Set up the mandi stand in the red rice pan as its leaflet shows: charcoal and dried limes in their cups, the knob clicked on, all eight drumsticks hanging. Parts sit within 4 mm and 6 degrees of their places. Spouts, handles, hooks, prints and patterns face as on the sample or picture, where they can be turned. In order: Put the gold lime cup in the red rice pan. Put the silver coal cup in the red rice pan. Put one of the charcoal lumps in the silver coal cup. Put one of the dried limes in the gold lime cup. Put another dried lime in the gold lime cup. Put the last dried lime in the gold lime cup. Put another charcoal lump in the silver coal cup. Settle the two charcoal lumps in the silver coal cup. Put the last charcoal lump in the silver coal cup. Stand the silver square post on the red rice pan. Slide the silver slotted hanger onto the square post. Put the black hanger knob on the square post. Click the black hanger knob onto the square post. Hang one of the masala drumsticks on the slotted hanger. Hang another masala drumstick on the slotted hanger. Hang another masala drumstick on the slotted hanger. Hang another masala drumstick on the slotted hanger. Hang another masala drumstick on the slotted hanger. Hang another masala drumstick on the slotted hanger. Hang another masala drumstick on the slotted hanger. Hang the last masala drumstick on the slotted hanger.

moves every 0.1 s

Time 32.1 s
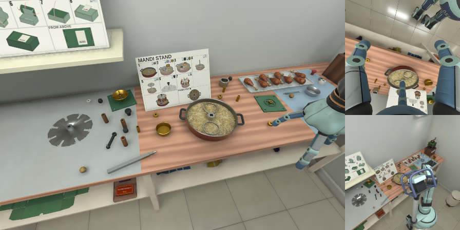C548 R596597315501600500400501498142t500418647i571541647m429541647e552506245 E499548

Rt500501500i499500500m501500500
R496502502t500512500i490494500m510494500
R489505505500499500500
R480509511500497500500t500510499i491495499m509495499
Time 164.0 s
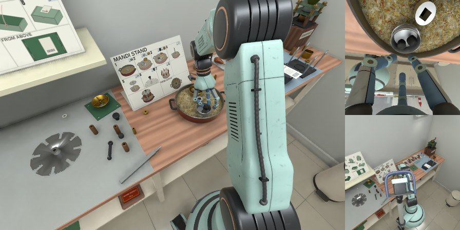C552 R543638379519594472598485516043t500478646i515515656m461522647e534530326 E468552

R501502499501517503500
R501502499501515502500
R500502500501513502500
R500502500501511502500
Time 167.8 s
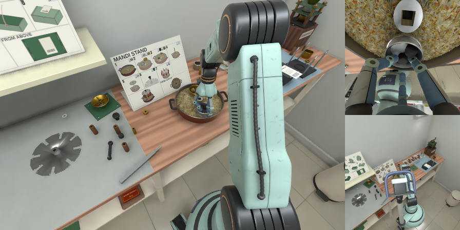C552 R542650380503595470597490476040t500482646i514515656m461522647e538535331 E468552

hold
hold
Rt500502500
Rt500501500
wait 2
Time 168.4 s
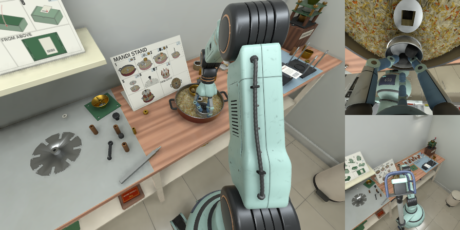C552 R542650380503595470597490476040t500483647i515515656m461522647e538535331 E468552

hold
Rt500501500
hold
Rt500501499
Rt500501499
hold
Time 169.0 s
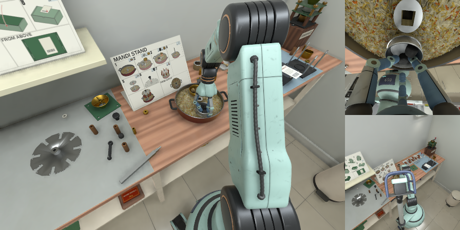C552 R542650380503595470597490476040t500484646i515516656m461522647e538535331 E468552

R500500500500502500500
R499500500500505500500
R499500501500509500500
R498499501500512501500
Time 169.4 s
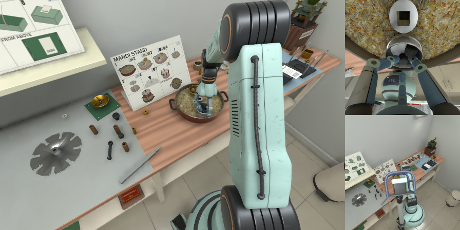C552 R542650380500595470594490469039t500484646i515516656m461522647e539535331 E468552

R498499502499515501500
R498500502499517501500t500499501
R499500502499517500500
R499500502500517500500
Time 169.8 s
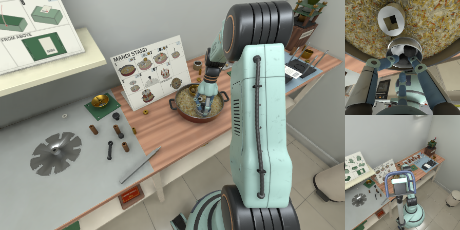C552 R541649381491595470582490444040t500483647i515515656m461522647e541535332 E468552

R499500502500518501500
R499500502500518501500
R500500502500517501500
R500500501500517501500
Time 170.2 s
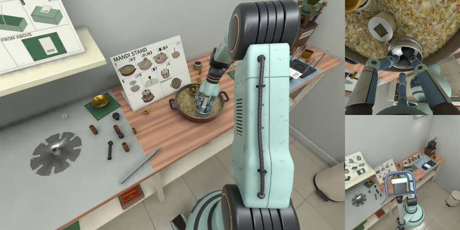C552 R540649382482595474564492424040t500483647i515515656m461522647e543535331 E468552

R499500501500517501500
R499500501500518501500
R500500501499518501500
R500500500499518501500
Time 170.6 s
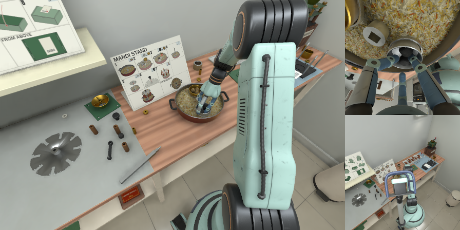C552 R540649382474594479541492409040t500483647i515515656m461522647e545534330 E468552

R499500501500517500500
R499500501501517500500
R500500501501518501500
R500500500500518501500
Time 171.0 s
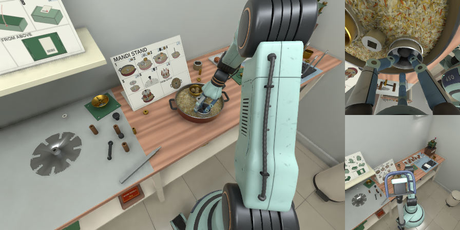C552 R540649383469594488515493401040t500483647i515515656m461522647e547532328 E468552

R500500501500518501500
R500500501500517501500
R500500500500517501500
R500500500501517500500
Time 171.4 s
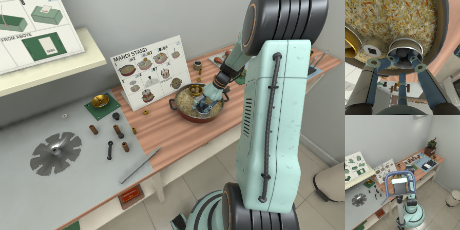C552 R539649383466594497489493401040t500483647i516515656m461522647e547529326 E468552

R499500501501518500500
R499500501500518501500
R499501501500517501500
R499502501501515500500
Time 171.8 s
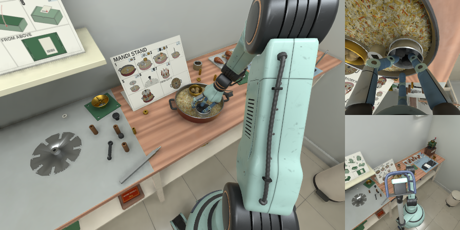C552 R540649384466594507463493407041t500483647i517514657m461522647e547527323 E468552

R499502501501512500500
R498502500500509501500
R498502500500506501500
R498502500
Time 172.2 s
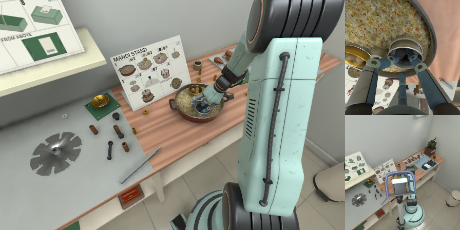C552 R540649384466593512452494412040t500483647i517513656m461522647e547526322 E468552

hold
Rt500500499
Rt500501499
Rt500500499
Rt500500501
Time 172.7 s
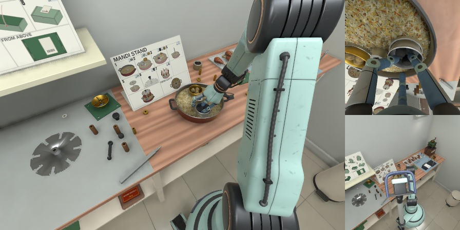C552 R540649384466593512452494412040t500483646i518513656m461522647e547526322 E468552

R498498501
R498493501
R498489500
R497487500
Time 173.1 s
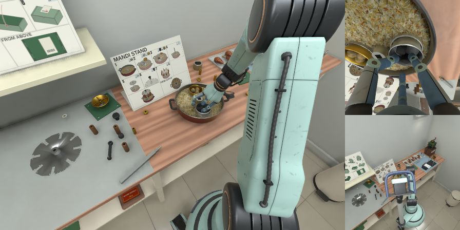C552 R539646384466593512452494412040t500483647i516515656m461522647e547524320 E468552

R498490500501497499500
R498496500501492498500
R498498500501488496500
R497499501501485495500
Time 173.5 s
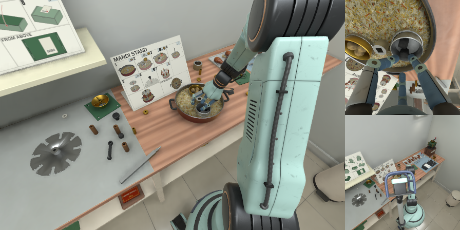C552 R538644384468594509462496408040t500483647i515515656m461522647e545523318 E468552

R496499501501483496500
R495499500500482496500
R495499500500482496500
R495500500500482496500
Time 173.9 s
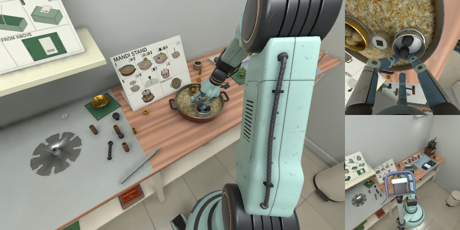C552 R537643384473596502487499401040t500483647i515515656m461522647e544524320 E468552

R495500500500481496500
R496499500500482497500
R496499500500483497500
R496500500500485497500
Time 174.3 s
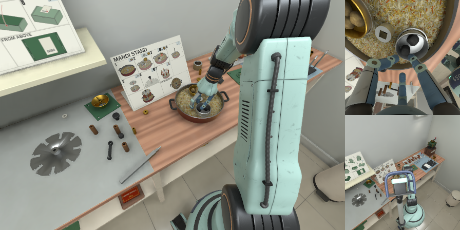C552 R535643384479598495515499401040t500483647i515515656m461522647e541525321 E468552

R497500500499487498500
R498499500499490499500
R498500500500494500500
R499500500500497500500
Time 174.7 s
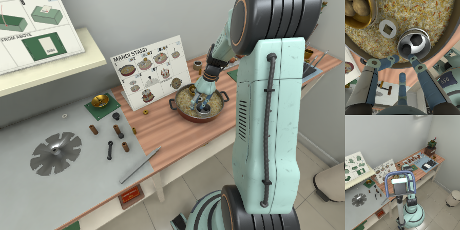C552 R534643384482598492530497405040t500483647i515515656m461522647e540526322 E468552

R499500500500498500500
hold
R500500500500499500500
hold
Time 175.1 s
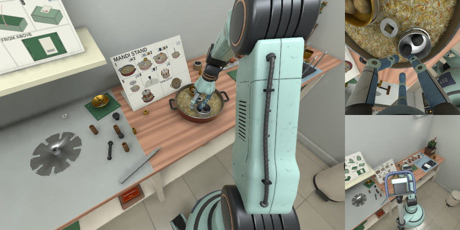C552 R534643384482598491532497405040t500483647i515515656m461522647e540526323 E468552

hold
R498501504
R496503508
R496504507
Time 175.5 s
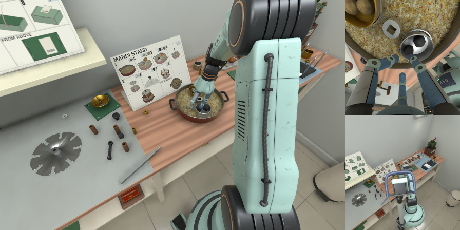C552 R533643386482598491532497405040t500483647i515515656m461522647e540528324 E468552

R498505504
R500505502
R500504501
R500503500
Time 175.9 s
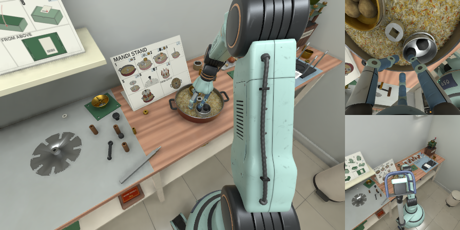C552 R532645387482598491532497405039t500483647i514516656m461522647e540529325 E468552

hold
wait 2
R499502500500500500500
hold
hold
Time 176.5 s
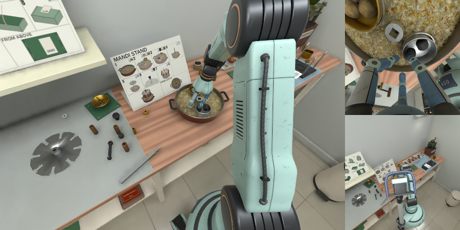C552 R532645387483598491532497405039t500483647i513516656m461522647e539529325 E468552

R501502500
R502501501
R503501501
R503501501
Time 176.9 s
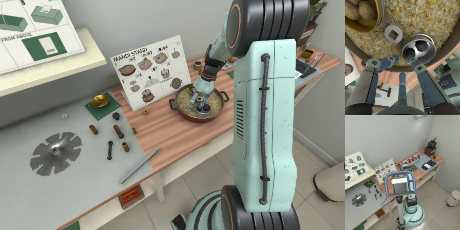C552 R534645387483598491532497405039t500483647i512515656m461522647e540529326 E468552

hold
hold
R500499500
R500497500
R502493498
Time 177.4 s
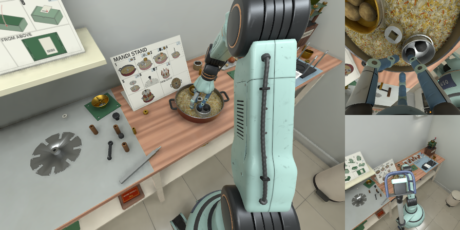C552 R534645387483598491532497405039t500483647i514515656m461522647e540529325 E468552

R503491496
R504493494
R505497494
R503499497
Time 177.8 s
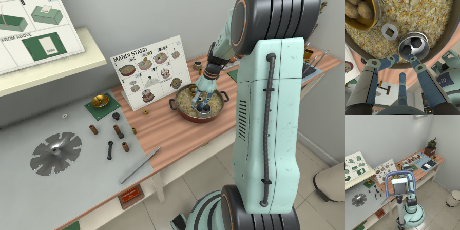C552 R536642385482598491532497405039t500483647i514515656m461522647e541527323 E468552

hold
R500500500
hold
hold
R507501504
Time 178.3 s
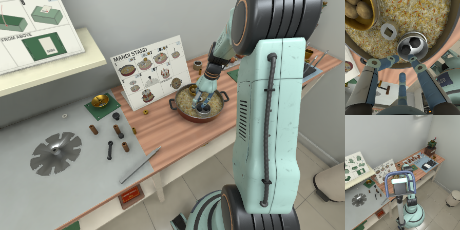C552 R536642385482598491532497405039t500483647i514515656m461522647e541527323 E468552

R514501507
R515502508
R512503507
R507505504
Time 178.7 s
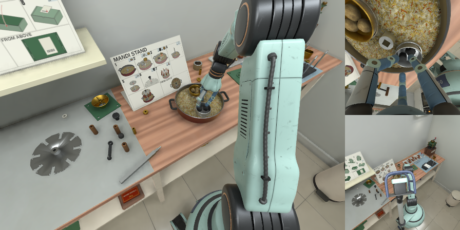C552 R542643388482598491532497405039t500483647i514515656m461522647e543529325 E468552

R502505501
R500503500
hold
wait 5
R500501499
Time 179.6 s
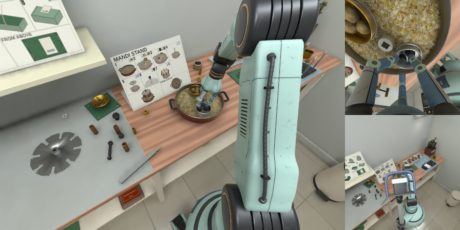C552 R542644388483598491532497405039t500483647i514515656m461522647e544529326 E468552

R499501497
R499501496
R499501496
R499500495
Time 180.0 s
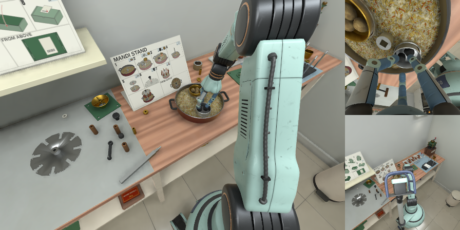C552 R542644387483598491532497405039t500483647i513514656m461522647e544529325 E468552

R499501494
R499501494
R499501495
R499502495
